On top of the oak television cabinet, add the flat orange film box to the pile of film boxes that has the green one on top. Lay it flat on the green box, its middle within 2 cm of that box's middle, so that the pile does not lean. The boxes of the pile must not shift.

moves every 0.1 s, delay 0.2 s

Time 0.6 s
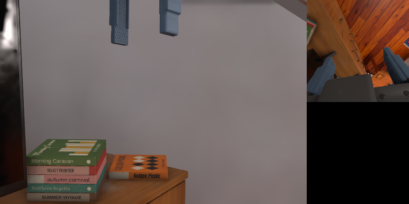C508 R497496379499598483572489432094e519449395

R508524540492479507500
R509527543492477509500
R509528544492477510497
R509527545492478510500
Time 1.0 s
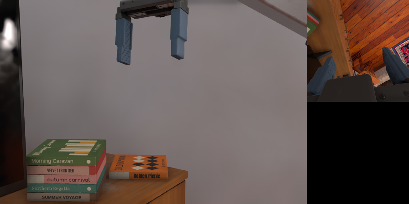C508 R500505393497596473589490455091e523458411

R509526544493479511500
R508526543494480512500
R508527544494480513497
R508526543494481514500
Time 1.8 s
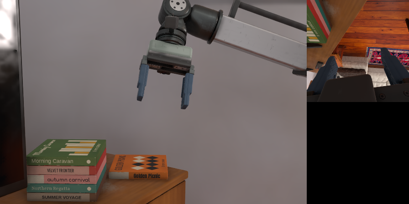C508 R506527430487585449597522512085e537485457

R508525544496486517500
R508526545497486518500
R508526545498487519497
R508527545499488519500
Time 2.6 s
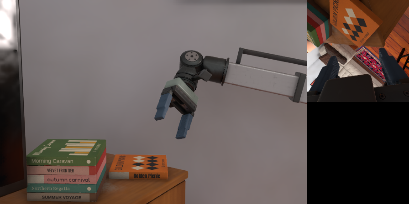C508 R512550468470568433561568541078e552513499

R504522533502493517497
R502517522502494514500
R500513512501496509500
R499506504501498505500
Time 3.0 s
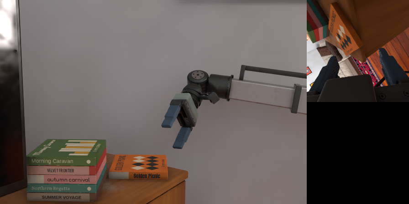C508 R514559484460559430536580548078e560527515

hold
hold
R500500500500500500500
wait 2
R500502497497499501497
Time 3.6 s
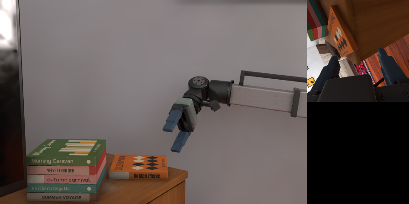C508 R514562486458557429529582549075e561531518

R499504494494499504500
R497507490490499507500
R496508487486499509500
R496510486484500509500
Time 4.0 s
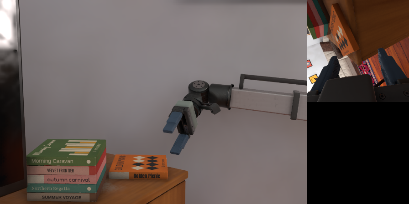C508 R513563484457551426525586545075e561534518

R496510485483500510482
R495510483483501510500
R493509482484502510479
R491507480486502509500
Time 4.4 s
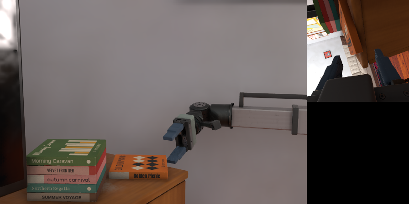C508 R512567478452526416513596523059e563549518

R489504480489501507490
R489502483492500505500
R492501488494500503500
R496500494
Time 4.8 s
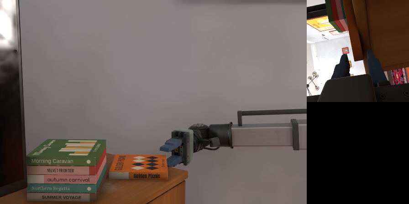C508 R508569469449504414502600504036e562563512

hold
hold
R500500499500500500477
hold
R500500500
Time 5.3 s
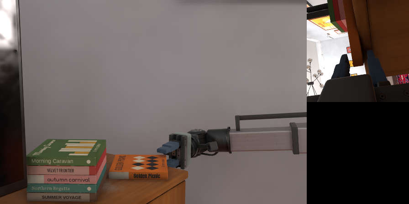C508 R506570467449500414500600500036e560567509

hold
hold
hold
hold
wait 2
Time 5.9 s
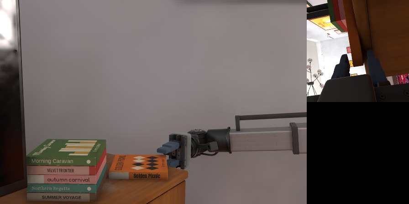C508 R506570467449500414500600500031e560567509

hold
hold
R500500500500500500493
R500500500500500500504
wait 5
R500494500
R501486501
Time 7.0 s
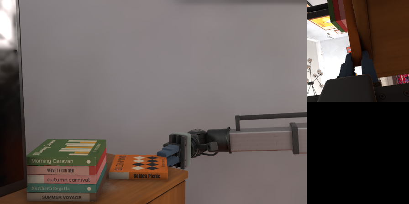C508 R506570467449500414500600500017e560567509

R503474503
R504465505
R506459506499500501500
R507457507
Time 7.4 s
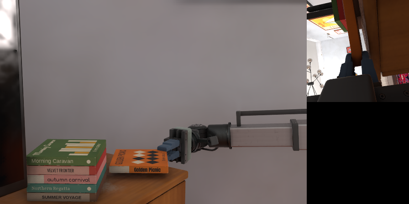C508 R507564468449501414501600500017e560562510

R508460508
R508466508
R506475506
R504483504
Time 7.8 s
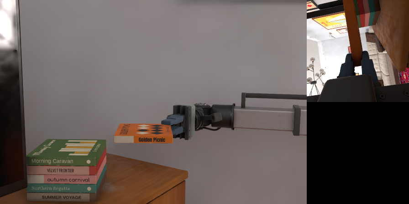C508 R510547470449500414500600500017e563547512

R502492502
hold
hold
R495500494500503500500
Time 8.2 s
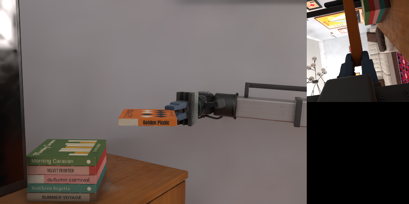C508 R512539472449500414500600500017e565540514

R489500486500506500500
R482500475500510501500
R475500467499514501500
R471500460499516500500
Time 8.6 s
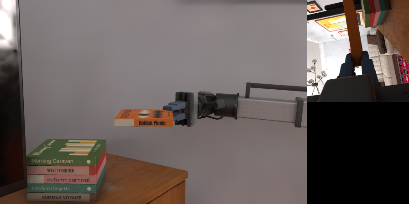C508 R509540470445500416500600500017e565540510

R469500459500517500500
R469500460500517500500
R469500458500517500500
R469501458500517501500
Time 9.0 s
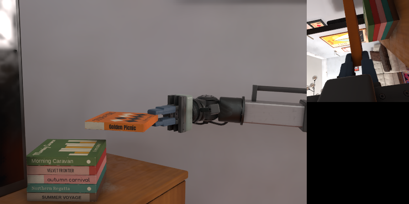C508 R498540454428500430500600500017e564541490

R471502461500516501500
R472505462499516501500
R475507466499514501500
R482507475500510500500
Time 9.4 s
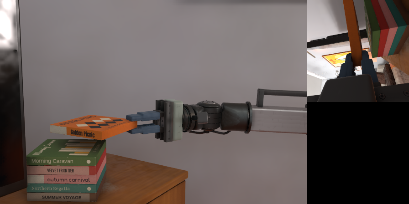C508 R486540437413500450500600500017e561541465

R488505484500507500500
R495502493
hold
hold
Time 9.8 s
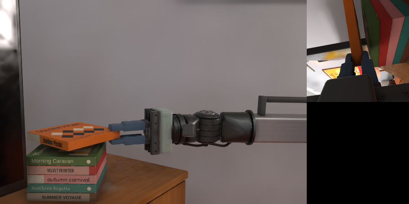C508 R478543426406500465500600500017e557544448

hold
hold
R500498500
hold
hold
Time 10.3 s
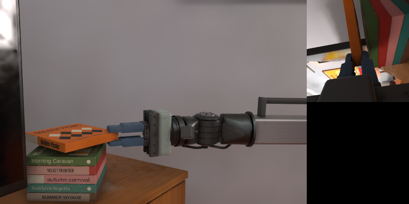C508 R478543425406500466500600499017e556544447

hold
R500501500
R500503500
R501504500
R501505500
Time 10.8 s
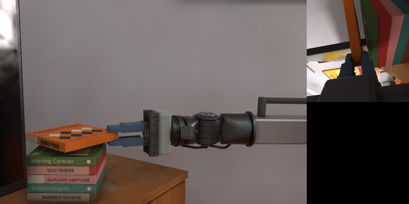C508 R477544425406500466500600499017e556544447

R501505500
R500505500
R500505500
R500506500
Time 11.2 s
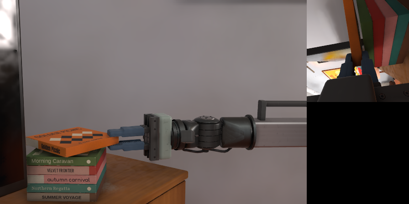C508 R478546425406500466500600499017e557546447

R500506500
R500499500
hold
hold
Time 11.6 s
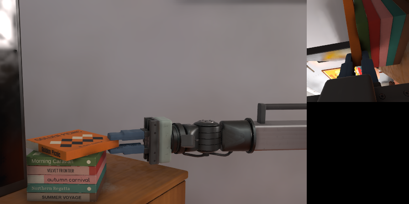C508 R478547425406499466499600500017e557548447

R500500500
hold
hold
R500500500500500500515
hold
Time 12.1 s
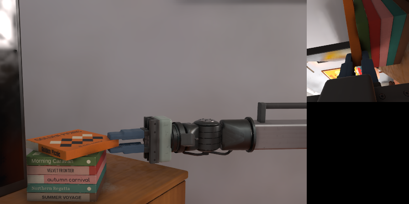C508 R478547425406500466500600500017e557547447

hold
R500500500500500500500
hold
hold
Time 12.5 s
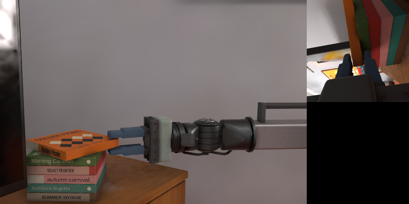C508 R478547425406500466500600500030e557547447

R500500500500500500505
R503500500
R508500501500500500513
R517499503
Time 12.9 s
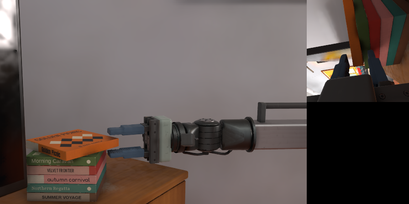C508 R478547425406500466500600500037e557547447

R525498504500500500521
R533492505
R539485506500500500521
R542479506
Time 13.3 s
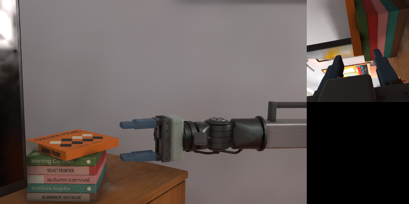C508 R486547427406500466500600500064e563547448

R538478506500500500509
R530482505
R519488503
R509494501
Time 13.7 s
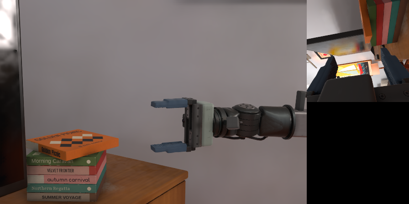C508 R502538430406500466500600500085e580540451

R503498500
hold
hold
hold
hold
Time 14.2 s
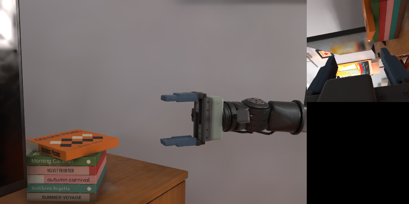C508 R506536430406500466500600500085e585538451

hold
R500501500
hold
hold
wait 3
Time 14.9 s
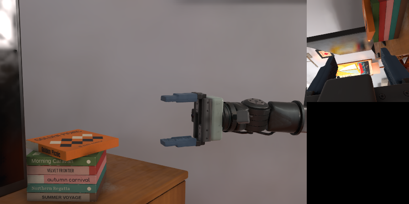C508 R506536430406500466500600500085e585538451

hold
hold
hold
hold
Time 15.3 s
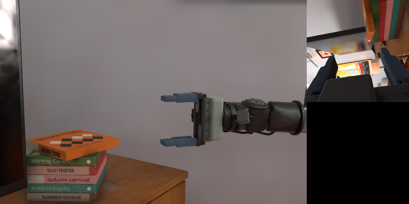C508 R506536430406500466500600500085e585538451

hold
hold
hold
hold
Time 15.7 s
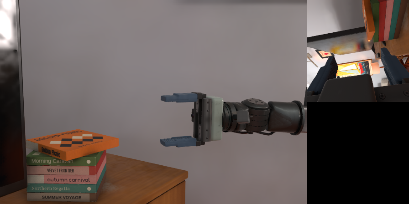C508 R506536430406500466500600500085e585538451

done
